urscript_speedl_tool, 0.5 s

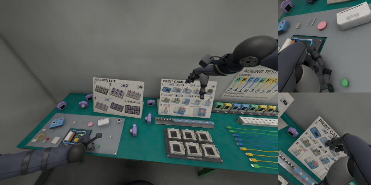R 261 270 347, 0 100 0, -11 0 99, 96, tips 15 -12 123, 21 106 124, 4 106 125, -13 107 122, -28 104 102. L -308 649 241, 9 99 8, 63 0 -77, 9, tips 18 -29 107, 18 -64 108, 6 -43 74, -10 -41 66, -21 -39 60. Base. Camera 657, 0 65 76, 100 0 0

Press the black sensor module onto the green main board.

speedl(in_tool([0.000, 0.000, 0.000, 0.00, 0.00, 0.00]), a=5) # right
rq_move(0) # right
set_thumb([0.000, 0.000, 0.000]) # right
set_index([0.000, 0.000, 0.000]) # right
set_middle([0.000, 0.000, 0.000]) # right
set_ring([0.000, 0.000, 0.000]) # right
set_little([0.000, 0.000, 0.000]) # right
speedl(in_tool([0.000, 0.000, 0.000, 0.00, 0.00, 0.00]), a=5) # left
rq_move(252) # left
set_thumb([0.000, -0.010, 0.000]) # left
set_index([0.002, 0.014, 0.000]) # left
set_middle([0.000, 0.000, 0.000]) # left
set_ring([0.000, 0.000, 0.000]) # left
set_little([0.000, 0.000, 0.000]) # left
set_base([0.000, 0.000, 0.000])
